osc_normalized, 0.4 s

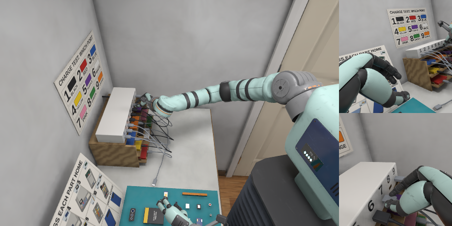R 516 -557 194, 76 -25 -60, -29 -96 3, 2, tips 12 29 104, 13 49 106, 5 38 53. L 451 -66 208, 3 -72 -69, -78 42 -47, 26, tips 13 -20 104, 18 -58 105, 4 -58 105. Base. Camera 509 192 875, -14 -69 -71, -98 19 0

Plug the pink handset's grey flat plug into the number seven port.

[0.017, -0.003, 0.001, 0.000, 0.000, 0.000, 1.00, 0.007, 0.002, -0.002, 0.003, 0.007, 0.001, 0.000, 0.000, 0.000, -0.002, 0.001, 0.000, 0.000, 0.000, 0.000, 0.35, 0.000, 0.000, 0.000, 0.000, 0.000, 0.000, 0.000, 0.000, 0.000, 0.000, 0.000, 0.000]
